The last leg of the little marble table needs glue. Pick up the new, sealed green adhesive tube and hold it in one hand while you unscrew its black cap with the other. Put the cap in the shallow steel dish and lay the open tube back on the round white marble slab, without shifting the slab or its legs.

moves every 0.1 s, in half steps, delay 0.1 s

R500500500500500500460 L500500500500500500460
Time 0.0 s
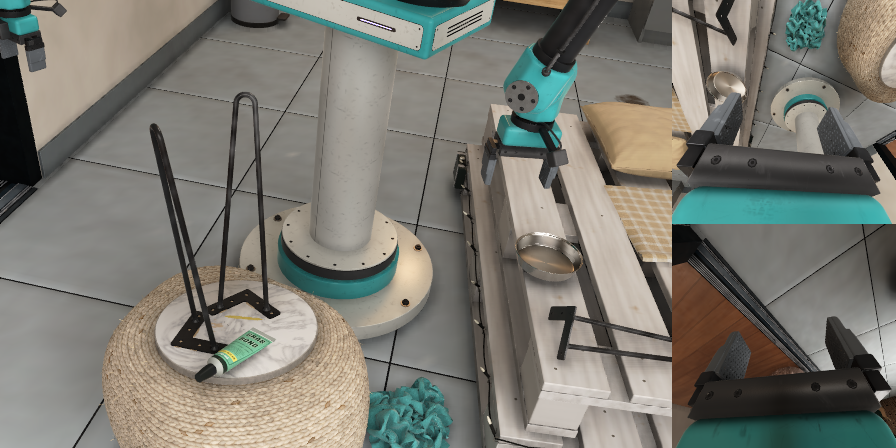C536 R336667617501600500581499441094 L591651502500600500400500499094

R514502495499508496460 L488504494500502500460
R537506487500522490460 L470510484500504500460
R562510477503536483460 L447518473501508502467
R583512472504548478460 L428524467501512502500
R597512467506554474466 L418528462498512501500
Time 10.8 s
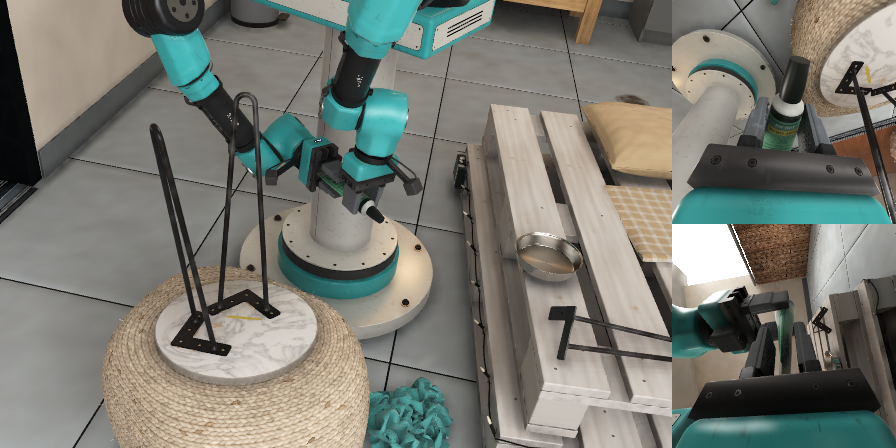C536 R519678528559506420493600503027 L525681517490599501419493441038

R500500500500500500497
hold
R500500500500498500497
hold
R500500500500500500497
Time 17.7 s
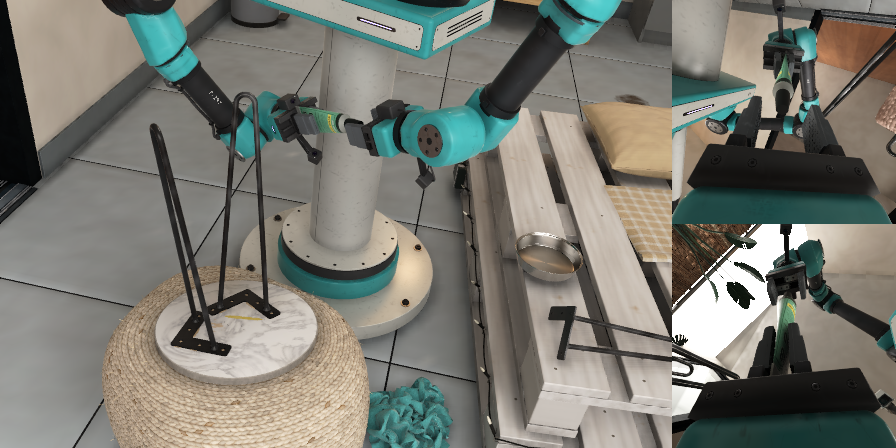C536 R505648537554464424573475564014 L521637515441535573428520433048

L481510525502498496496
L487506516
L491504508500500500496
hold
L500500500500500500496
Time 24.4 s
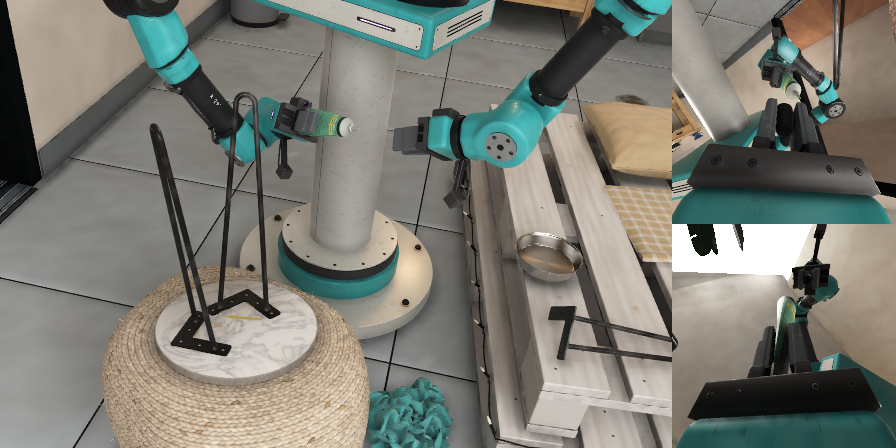C536 R505649536556462426580549535014 L540641509423542547437446445020

R512520492495508525500 L588560543497462475500
R512520492495508525500 L593560543521452464500
R511520495494506523500 L590558535538442459500
R510522493493508525500 L585556529548434460500
R510522493494508526500 L585554524552430462500
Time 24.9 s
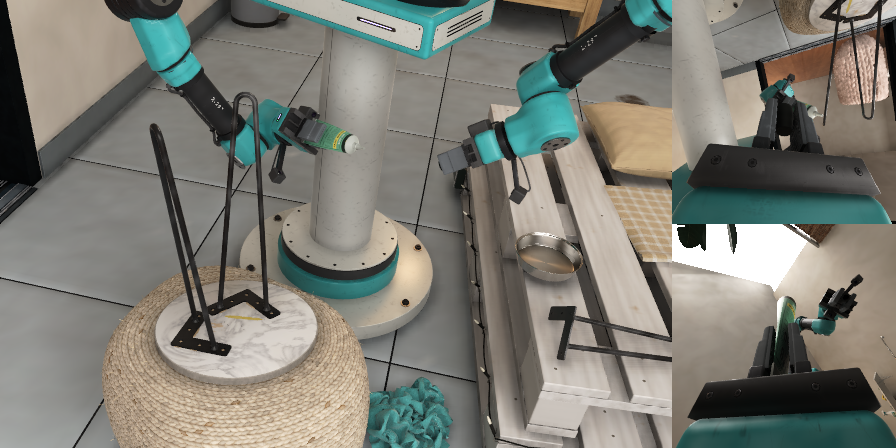C536 R508655534558471424569568527014 L564657520423561520455471415020

R510520493494506526500 L589554524553428464500
R510522493494506523500 L594554527550428463500
R511522495494506523500 L596554531548426464500
R511522495494504526500 L596552533547424465500
R510522493494504526500 L597554535544422465500
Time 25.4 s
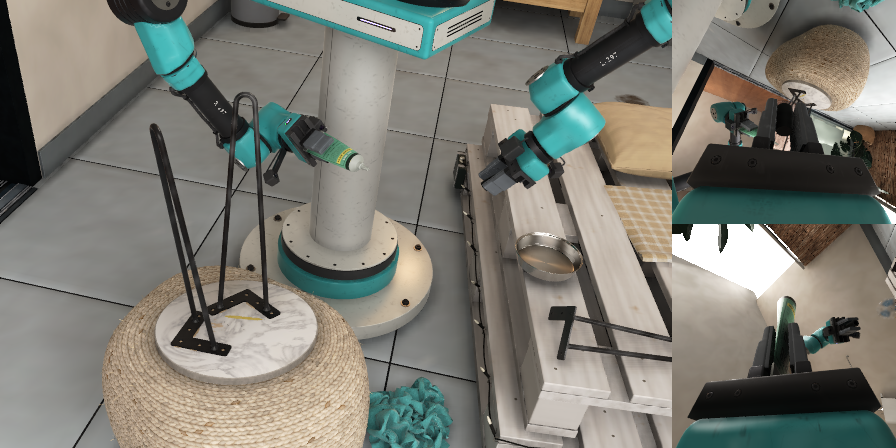C536 R511661532559481422551584519014 L590672528439579504521521404020

R510522493493504525500 L594552535541422464500
R508522494493504525500 L594552535539420466500
R508520494494504526500 L592552531533418467500
R510522493494504526500 L591552530529414465500
R511522495493502525500 L590550528525414466500
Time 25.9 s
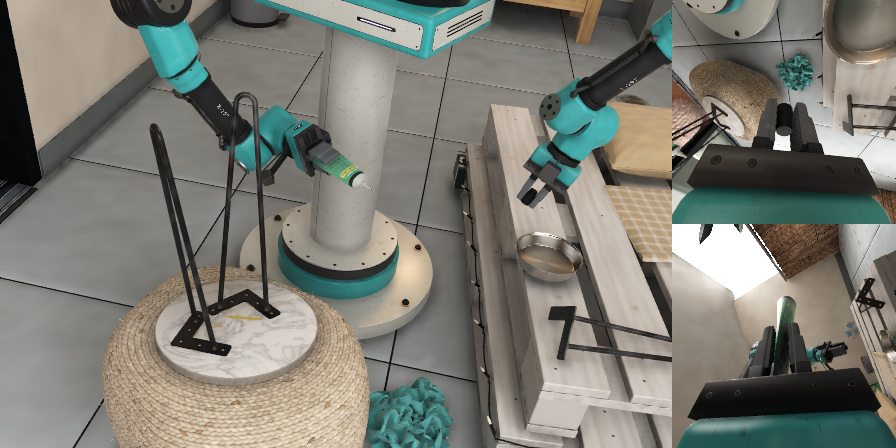C536 R514667531560492421529595512014 L615685538466594498585530457020

R509522496494502526500 L589554531521414466500
R508522494495502525500 L585564531516418467500
R508522494494502523500 L578576531512422468500
R508520494494500523500 L556584522507442475500
R507516495495500521500 L530586511504470485500
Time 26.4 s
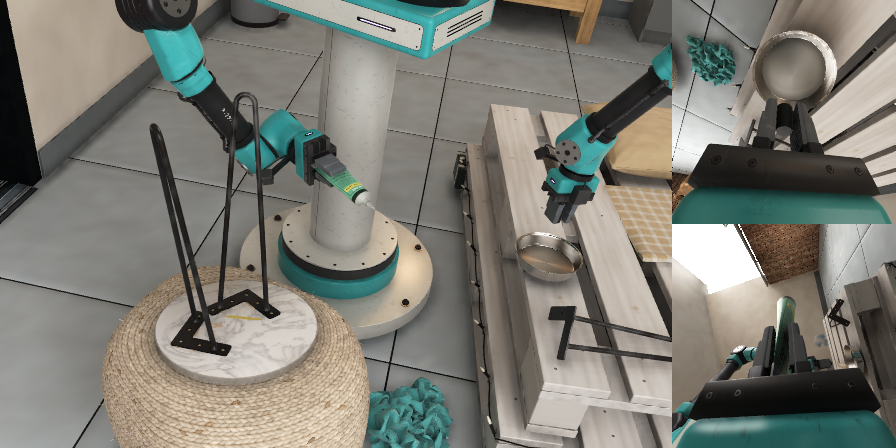C536 R516674529560501420506600507014 L637703547496600499595504532020

R505512497496500515500 L513574501
R503508498497500509500 L503552498499496498500
R501506497497500507500 L501530497
L500514500
R500500500
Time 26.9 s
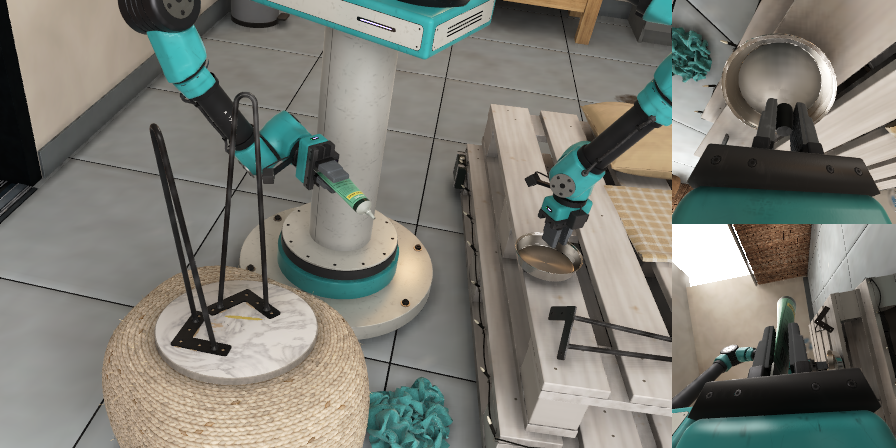C536 R517677528559506420494600503014 L640717547500600500592500540020

hold
hold
L500520500
L500540500
L500546500
L502540499
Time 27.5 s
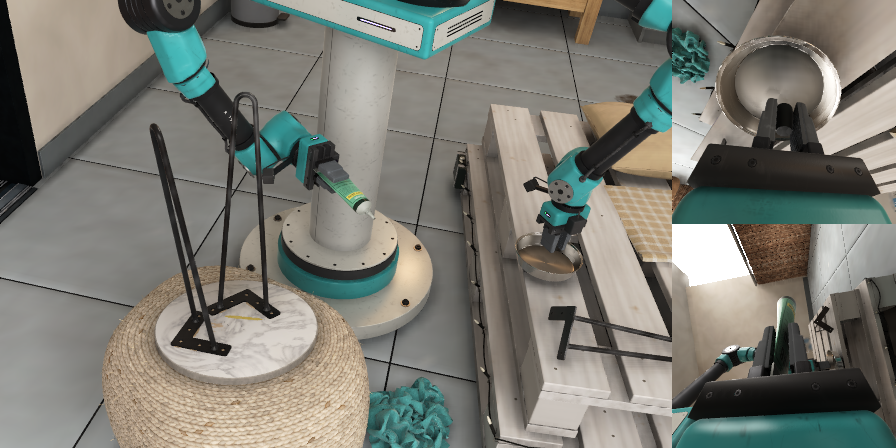C536 R517677528559506420495600504014 L640722548500600500592500540020

L500530500
L500520500
L500514500
L500508500
hold
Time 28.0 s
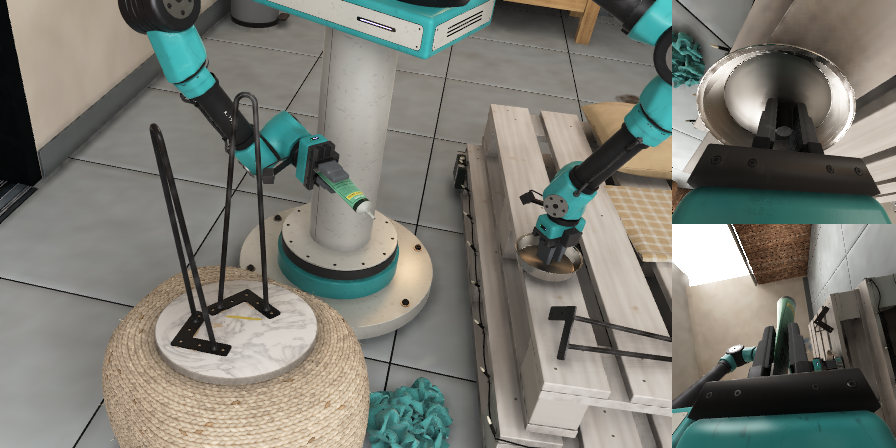C536 R517677528559506420495600504014 L640729547500600500592500540020

hold
L500500500
hold
hold
hold
L500500500500500500537
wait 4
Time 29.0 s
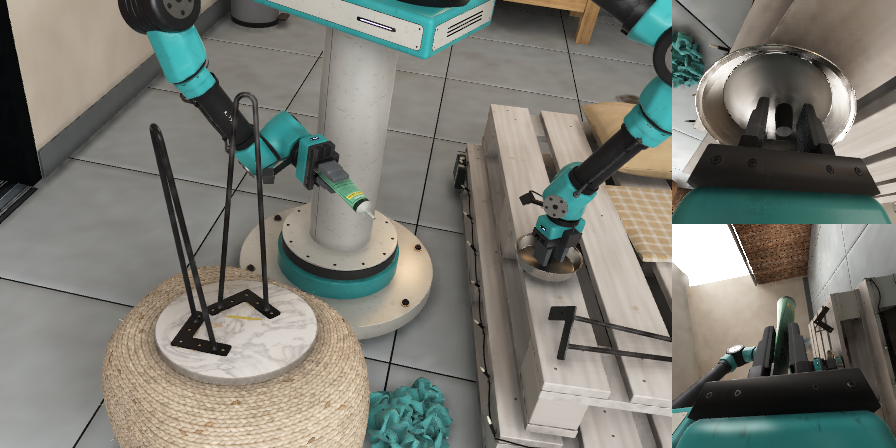C536 R517677528559506420495600504014 L640729547500600500592500540041

hold
hold
hold
L500496500
L500486500
L500464500
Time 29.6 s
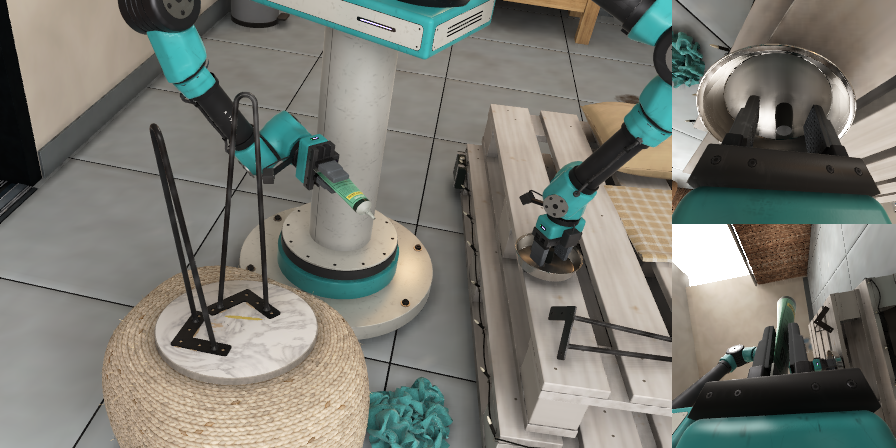C536 R517677528559506420495600504014 L640729547500600500592500540057

L501426497
L491400494500508500500
L465396485501524502500
L437410476502542503500
L413428465503558505500
